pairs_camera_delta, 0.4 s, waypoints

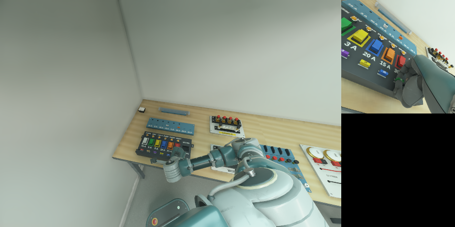R 31 271 717, 4 56 83, 29 -80 52, 0, tips 17 39 104, 19 51 107, 6 45 63, -10 43 56, -22 41 51. Base. Camera 751, 0 -66 -75

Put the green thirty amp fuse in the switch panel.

position x=+2 y=+5 z=+8 rotation rx=-0.1 ry=+0.1 rz=-0.1 thumb thumb_x=+4 thumb_y=+22 thumb_z=-14 index index_x=+4 index_y=-20 index_z=-16 middle middle_x=+0 middle_y=+0 middle_z=+0 ring ring_x=+0 ring_y=+0 ring_z=+0 little little_x=+1 little_y=-1 little_z=+1 | base forward=+0 left=+0 turn_left=+0.0
